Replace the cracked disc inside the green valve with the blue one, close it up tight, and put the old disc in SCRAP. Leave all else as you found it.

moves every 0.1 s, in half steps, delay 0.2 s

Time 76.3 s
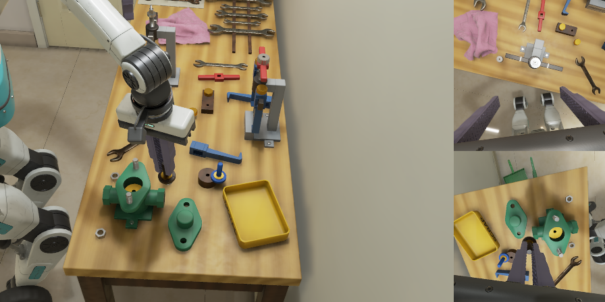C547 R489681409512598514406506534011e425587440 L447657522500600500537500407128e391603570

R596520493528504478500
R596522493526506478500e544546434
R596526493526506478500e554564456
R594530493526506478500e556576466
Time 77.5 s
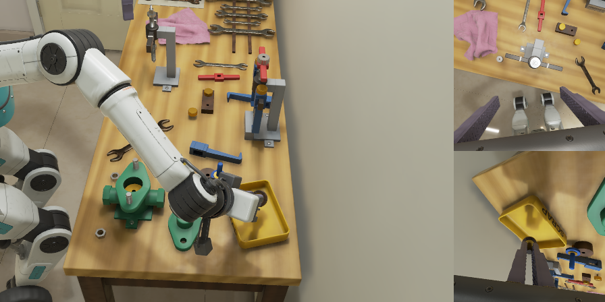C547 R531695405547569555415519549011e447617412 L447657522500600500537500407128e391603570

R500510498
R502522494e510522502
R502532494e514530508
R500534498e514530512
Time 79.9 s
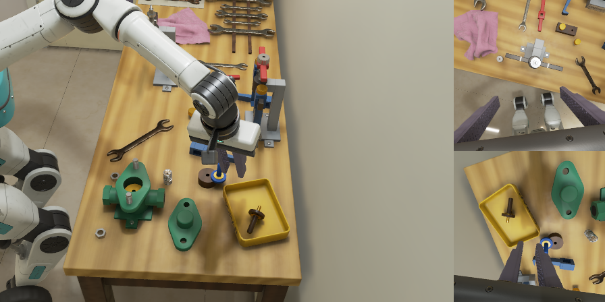C547 R517690422516597517407509536026e445614453 L447657522500600500537500407128e391603570

R478518522478494520500
R490518506482496516500
R496512500
R498504500498500502500
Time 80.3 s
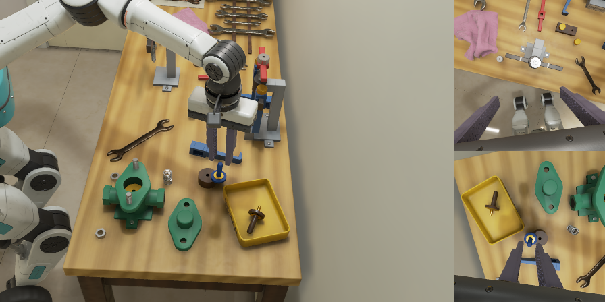C547 R512693428501600501405501532026e444620461 L447657522500600500537500407128e391603570

hold
R500500500
R502504500
R502516500
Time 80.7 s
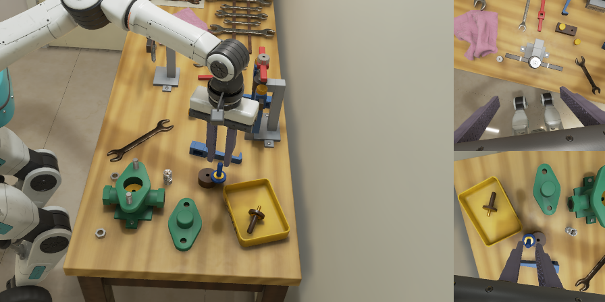C547 R511694428500600500405500532026e444621461 L447657522500600500537500407128e391603570

R500530500
R500534500
R500530502
R500518502
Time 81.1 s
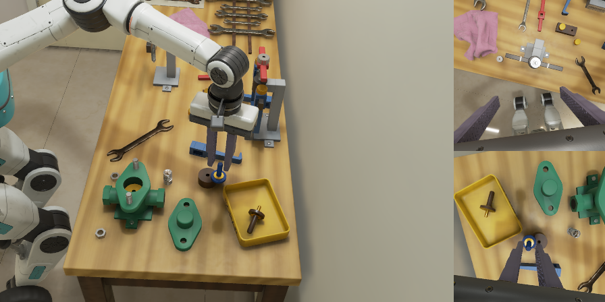C547 R512699428500600500405500532026e445623462 L447657522500600500537500407128e391603570

hold
hold
R500498500500500500482
hold
hold
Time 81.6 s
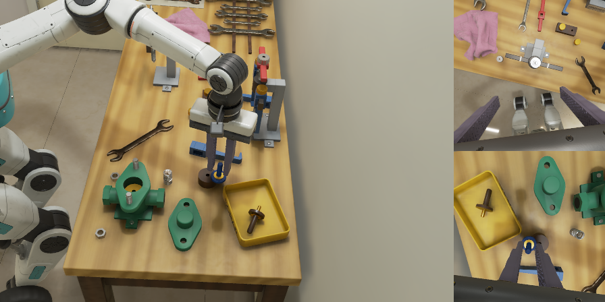C547 R512701428500600500405500532026e445624462 L447657522500600500537500407128e391603570

hold
hold
hold
R500500498500500500495e500490494
Re498478486
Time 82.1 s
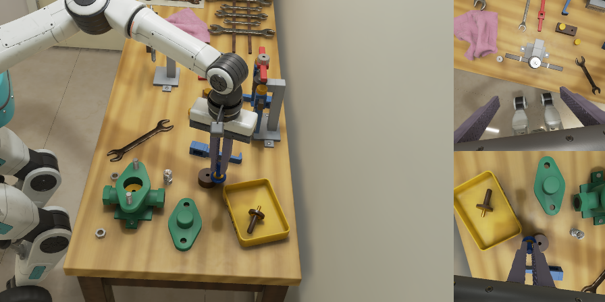C547 R512701428500600500405500531011e445624462 L447657522500600500537500407128e391603570

Re498472480
Re496470480
R500498502e496472480
R500482500e494476486
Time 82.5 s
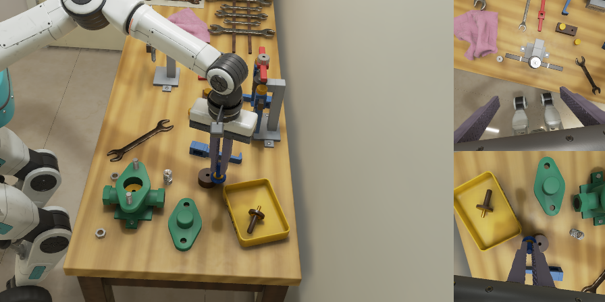C547 R512701428500600500405500531011e444618458 L447657522500600500537500407128e391603570

R500466500
R494456498
R482454492
R456454482
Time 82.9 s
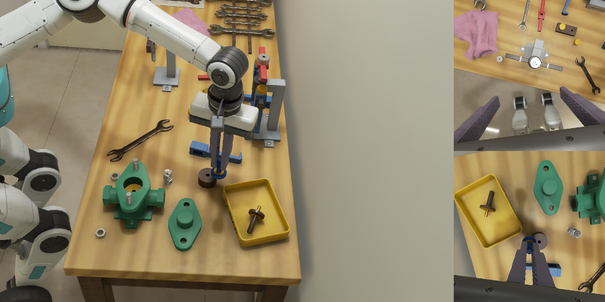C547 R511695428500600500405500532011e443614457 L447657522500600500537500407128e391603570

R428456473
R412460465
R404466461
R402472459e444444504
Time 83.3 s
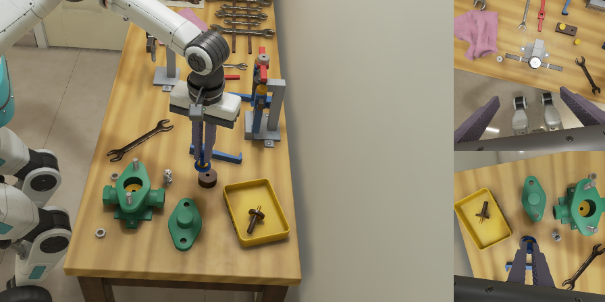C547 R500686423501600500405501532011e437606459 L447657522500600500537500407128e391603570

R402476459e444446498
R406484461
R416492465
R440508474
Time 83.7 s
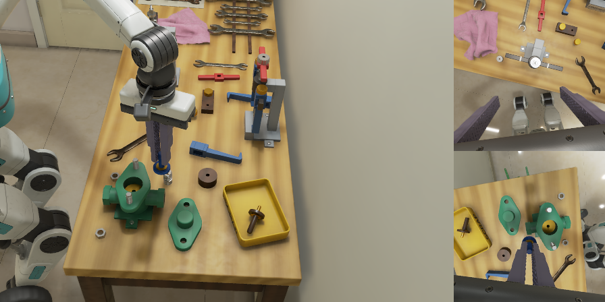C547 R478681415501600500405501532011e424594461 L447657522500600500537500407128e391603570

R464522484
R484530492
R494528498
R500516500
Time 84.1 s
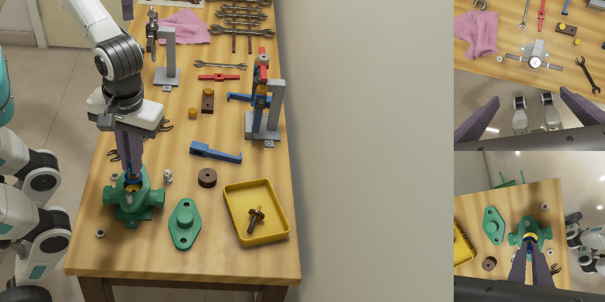C547 R467683410500600500405500531011e419589461 L447657522500600500537500407128e391603570

R500506500
hold
hold
R500506500
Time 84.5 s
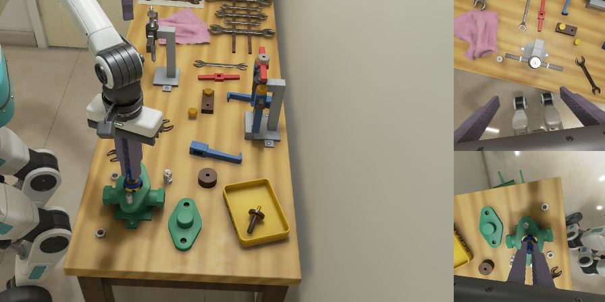C547 R467686410500600500405500532011e420590461 L447657522500600500537500407128e391603570

R500514500
R500520500
R502520500
R500520500
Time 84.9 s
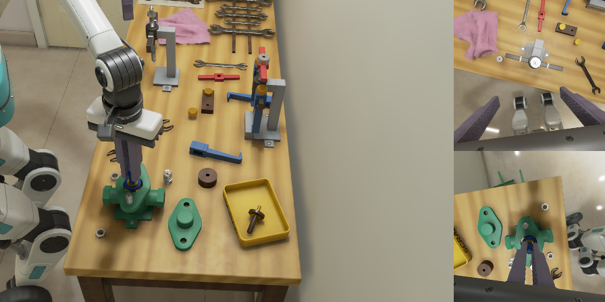C547 R466689410500600500405500531011e421591461 L447657522500600500537500407128e391603570

R500520500
R500516500
R500512500
R500508500
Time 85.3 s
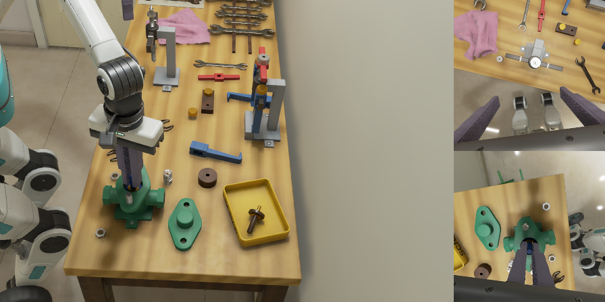C547 R467693410500600500405500532011e422592461 L447657522500600500537500407128e391603570

hold
hold
R500502500500498500515
hold
R500502500500500500500
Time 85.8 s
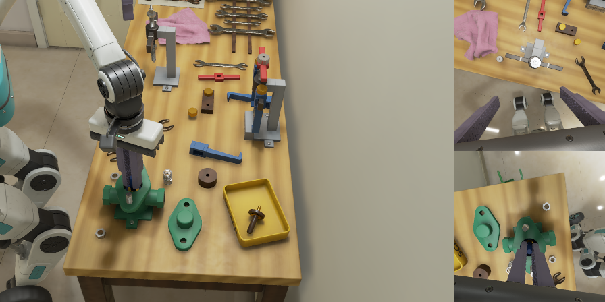C547 R467694410500600500405500531011e423592460 L447657522500600500537500407128e391603570

hold
hold
hold
hold
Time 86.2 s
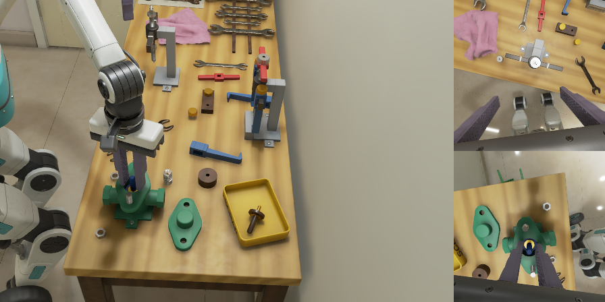C547 R467694410500600500405500531026e423592460 L447657522500600500537500407128e391603570

hold
R500482500
R500462502
R504454506
R512456512
R532470532
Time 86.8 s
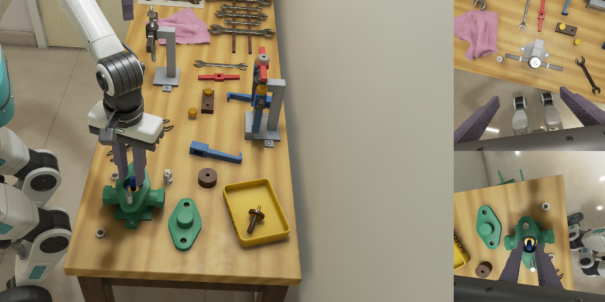C547 R467688410500600500405500531026e420591461 L447657522500600500537500407128e391603570

R548492552500500500505
R558526562
R556552562
R542568546
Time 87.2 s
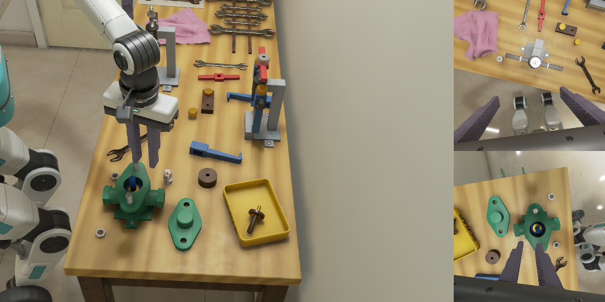C547 R475685418500600500405500531026e420592465 L447657522500600500537500407128e391603570

R526572526
R512556512
R504536504
R500518500
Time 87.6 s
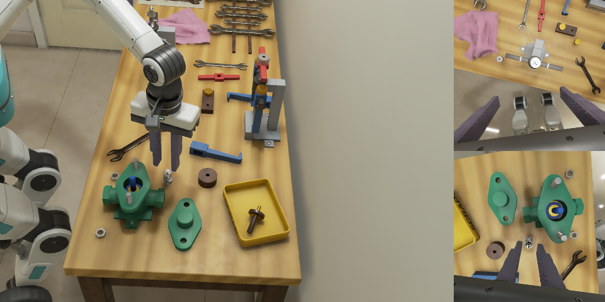C547 R483700427500600500405500531031e428602468 L447657522500600500537500407128e391603570

hold
hold
hold
hold
R500512500
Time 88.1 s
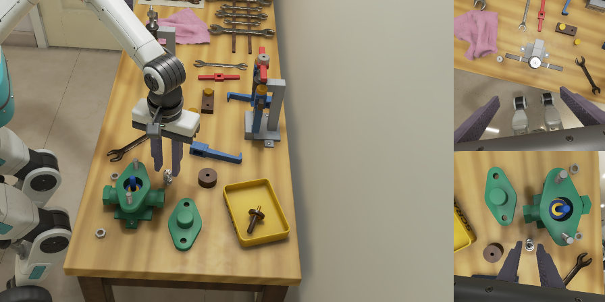C547 R483703427500600500405500531031e429603468 L447657522500600500537500407128e391603570

R500526500
R498530500
R498524500
R500514500
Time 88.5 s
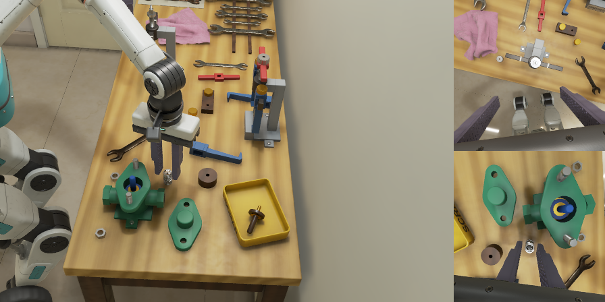C547 R483707427500600500405500531031e430604468 L447657522500600500537500407128e391603570

hold
hold
R500498500500500500484
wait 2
R500500500
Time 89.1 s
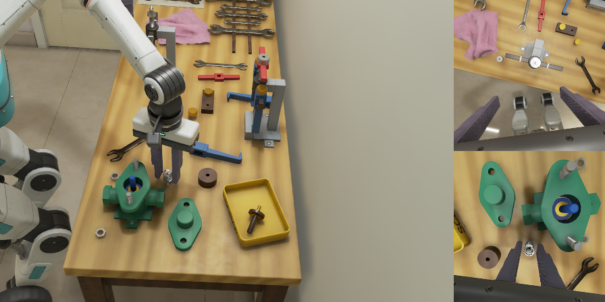C547 R483709427500600500405500531031e431605468 L447657522500600500537500407128e391603570

hold
hold
R500500500500500500494
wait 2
R500486500
R500468500
R498446498
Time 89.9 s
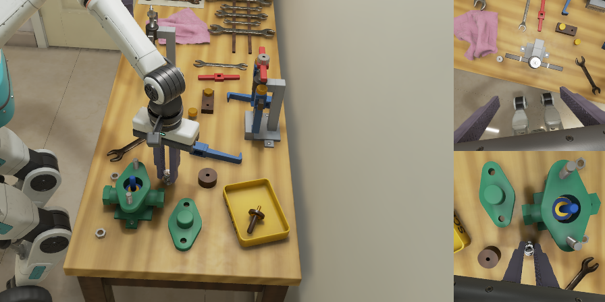C547 R483708427500600500405500531019e431604468 L447657522500600500537500407128e391603570

R492430492
R480424478
R466426462
R454434450
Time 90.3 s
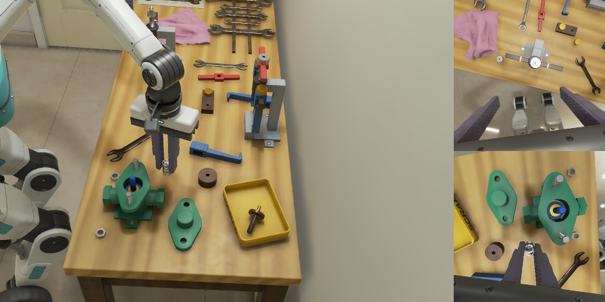C547 R482698426500600500405500531019e427600468 L447657522500600500537500407128e391603570

R450446446
R452464450
R460482456
R474500470
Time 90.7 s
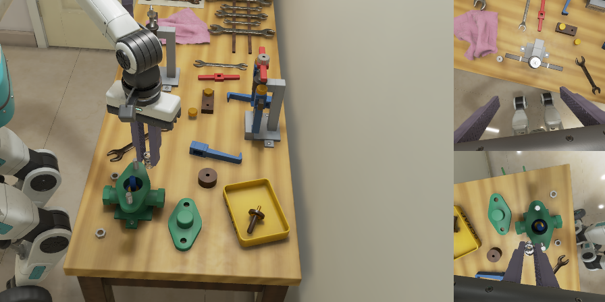C547 R472682415501600500405501531019e419591464 L447657522500600500537500407128e391603570

R488510486
R496510496
hold
hold
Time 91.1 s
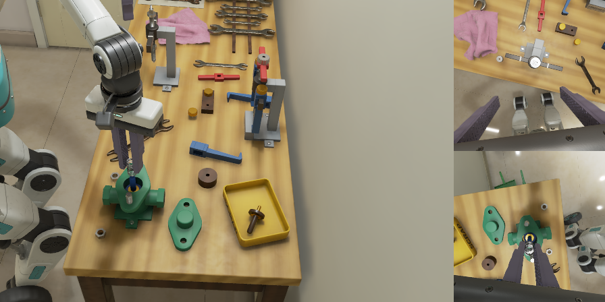C547 R467682410500600500405500531019e419589462 L447657522500600500537500407128e391603570

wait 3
R502500500
hold
hold
R500500502
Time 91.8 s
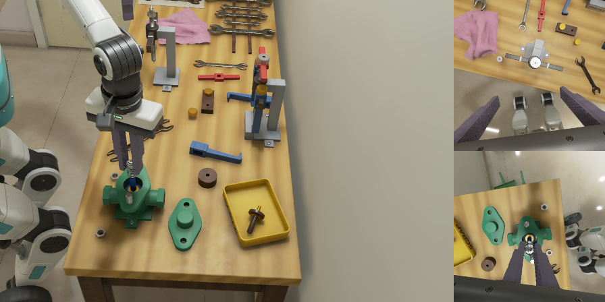C547 R467682410500600500405500531019e419590462 L447657522500600500537500407128e391603570

hold
R500502500
R500508498
R500516498
R500522500
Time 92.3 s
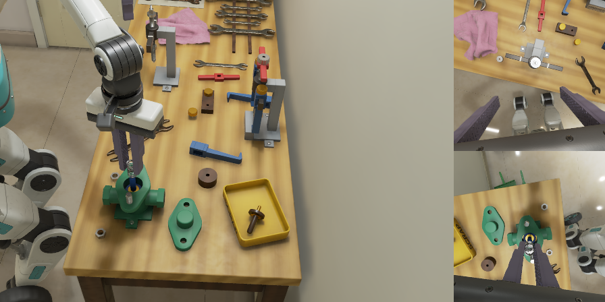C547 R467683410500600500405500531019e419590462 L447657522500600500537500407128e391603570

R498524500
R498524500
R500524500e508502492
R500524500
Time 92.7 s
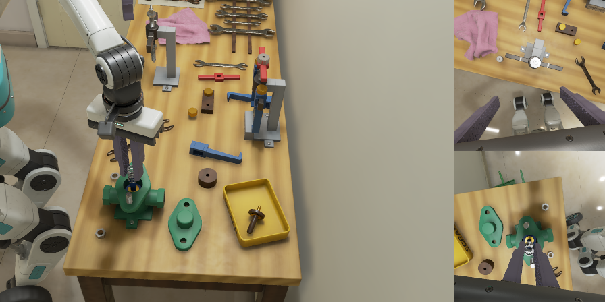C547 R467687410500600500405500531019e420591462 L447657522500600500537500407128e391603570

R500522500
R500520500
R500516500
R500510500
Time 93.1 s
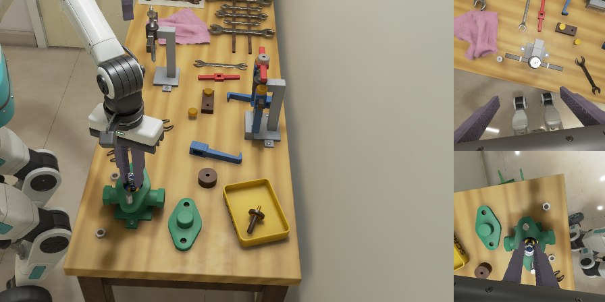C547 R467693410500600500405500531019e423592460 L447657522500600500537500407128e391603570

hold
hold
R500502500500500500512
hold
hold
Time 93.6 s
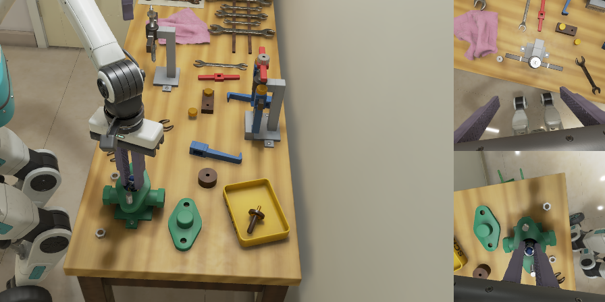C547 R467694410500600500405500531019e423592460 L447657522500600500537500407128e391603570

hold
hold
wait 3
R500484500
R502470500
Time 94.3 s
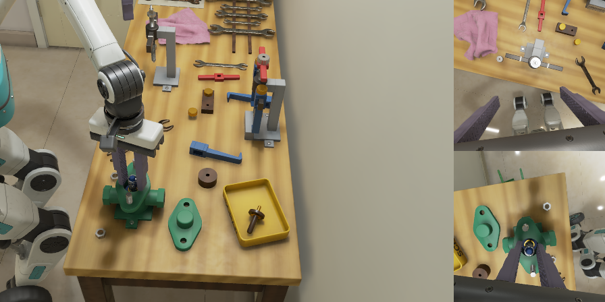C547 R467694410500600500405500531031e423592460 L447657522500600500537500407128e391603570

R504462500
R508462496
R528472488
R550490480500500502518
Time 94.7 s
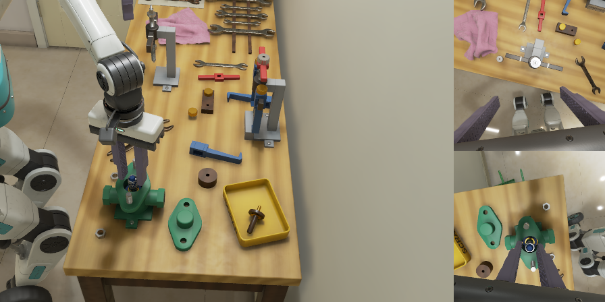C547 R467688410500600500405500531031e421590461 L447657522500600500537500407128e391603570

R570510471
R580526467
R580540467500500498500
R574550471
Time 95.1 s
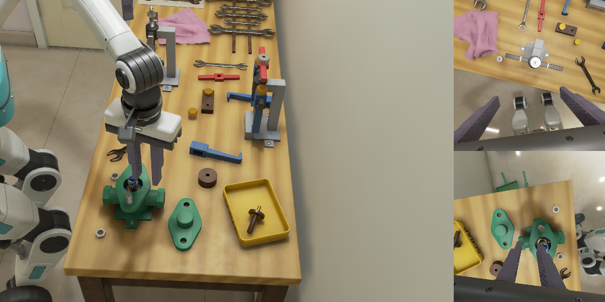C547 R479687405499600500405499531031e431596453 L447657522500600500537500407128e391603570

R556556478
R536554486
R518542494
R506528498
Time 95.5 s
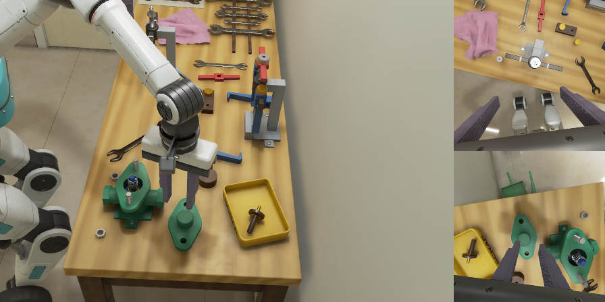C547 R493698399499600500405499531049e441605445 L447657522500600500537500407128e391603570

R502514500
R500506500
hold
hold
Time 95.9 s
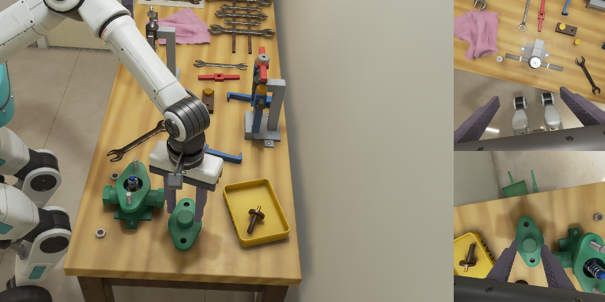C547 R495703398500600500405500531049e443607444 L447657522500600500537500407128e391603570

R500512500
R500526500
R500532500
R500526500
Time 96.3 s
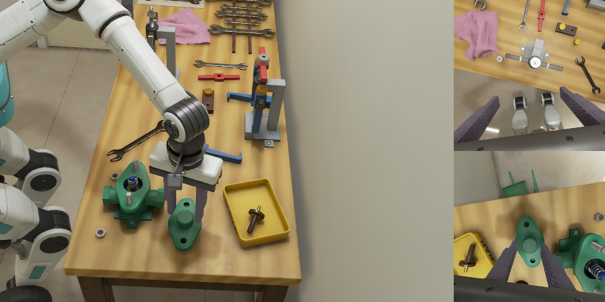C547 R495705398500600500405500531049e444608444 L447657522500600500537500407128e391603570

R498514500
hold
R500500500
R500500500500500500460
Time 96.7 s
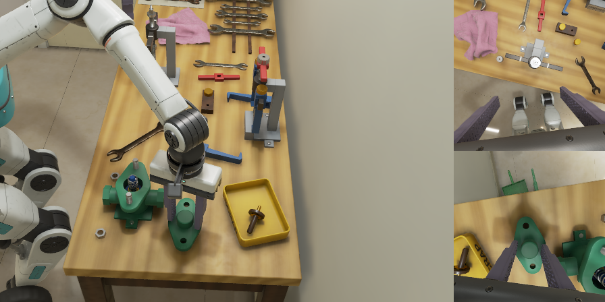C547 R495710398500600500405500531049e444610444 L447657522500600500537500407128e391603570

R500500500500500500460
R500500500500500500460
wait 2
R500500500500500500465
hold
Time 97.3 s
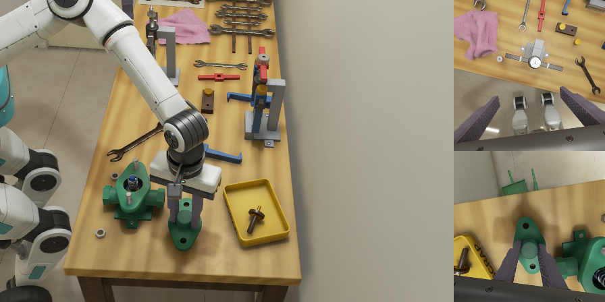C547 R495710398500600500405500531035e444610444 L447657522500600500537500407128e391603570

hold
R500482500
R500460500
R496426502
R486402506
R464398514
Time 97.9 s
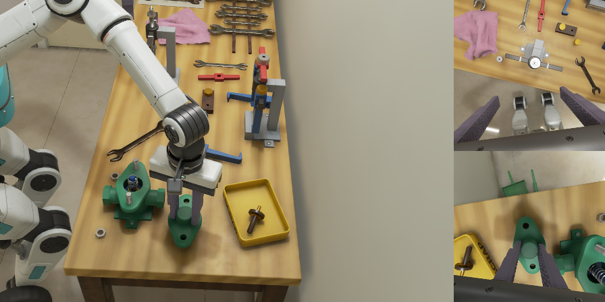C547 R494702398500600500405500531035e442606445 L447657522500600500537500407128e391603570

R442410524
R422430533
R412450537
R416476535
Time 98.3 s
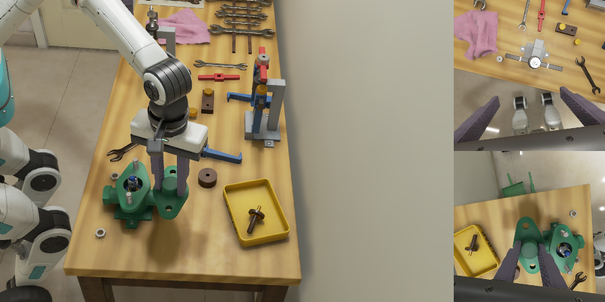C547 R483683403501600500405501531035e429594453 L447657522500600500537500407128e391603570

R430494529
R454510518
R478518510
R494512504
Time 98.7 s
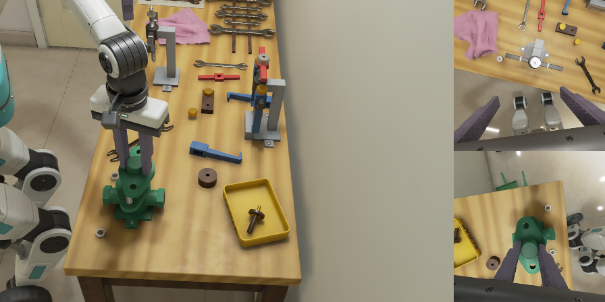C547 R468680409501600500405501531035e420590460 L447657522500600500537500407128e391603570

hold
hold
hold
R500506500
R500514502
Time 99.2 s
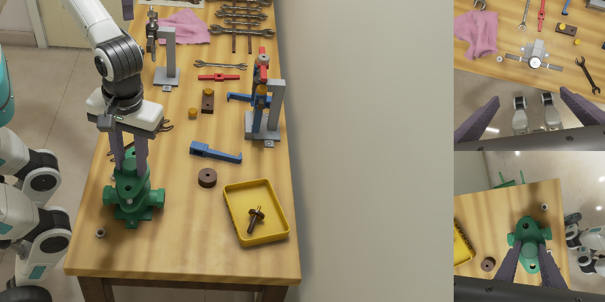C547 R467683410500600500405500531035e419590462 L447657522500600500537500407128e391603570

R500518502
R498518500
R500518500
R500518500500502500500
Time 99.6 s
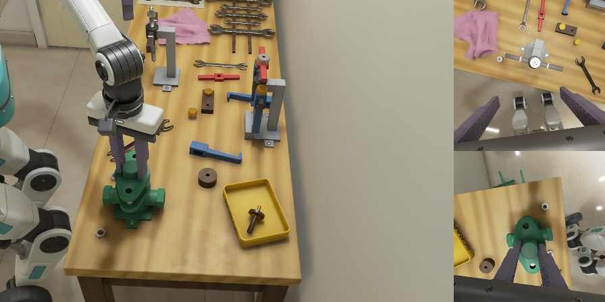C547 R467686410500600500405500531035e420590462 L447657522500600500537500407128e391603570

R500516500
R500510500
R500504500
hold
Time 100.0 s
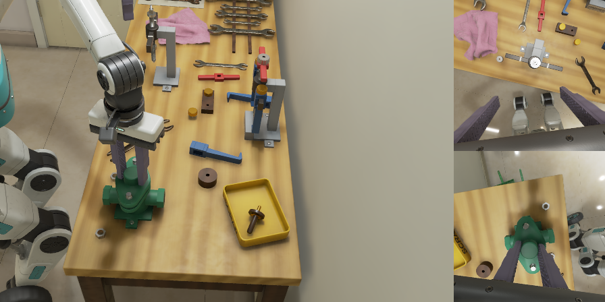C547 R467691410500600500405500532035e422592461 L447657522500600500537500407128e391603570

hold
R500502500500500500514
hold
hold
hold
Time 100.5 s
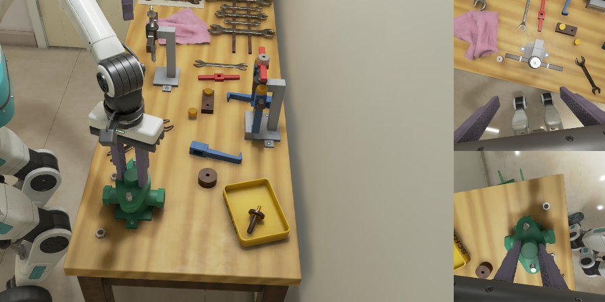C547 R467691410500600500405500531035e422592461 L447657522500600500537500407128e391603570

R498500500
hold
hold
hold
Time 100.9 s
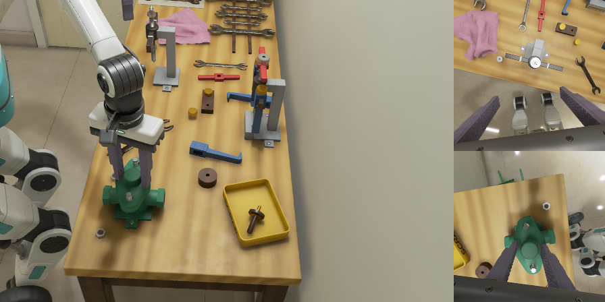C547 R467691410500600500405500532049e422592461 L447657522500600500537500407128e391603570

R500488500500490500500
R500474502500478500500
R498464504500470500500
R494462508500464500500
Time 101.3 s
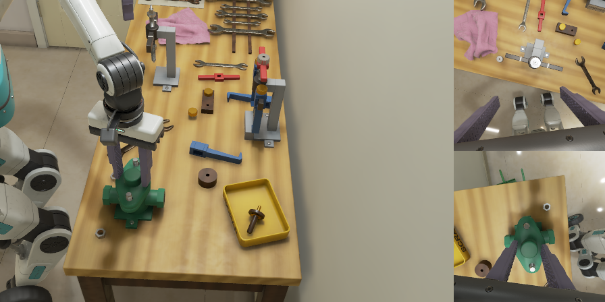C547 R467689410500600500404500526049e422591461 L447657522500600500537500407128e391603570

R482464522500462500500
R470470540500464502500
R462486550500464502500e442478516
R460506550500464500480e440472502
